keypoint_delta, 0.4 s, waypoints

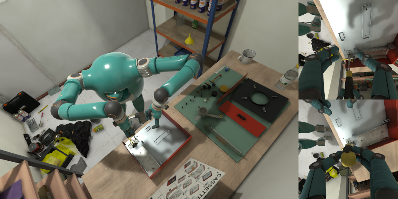R -206 767 318, 6 100 1, 35 -1 -93, 22, tips 0 -21 145, 12 17 145, -12 19 146. L -98 830 380, -32 93 -17, 44 -1 -90, 46, tips 0 32 145, 12 -31 147, -12 -31 146. Base. Camera 972, -11 83 54, 99 13 0

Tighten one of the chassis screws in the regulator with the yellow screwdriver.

R502500496483500482504500538t500537479i500469484m500471487 L500500500498500504502500496t500500500i500500500m500500500 B500500500
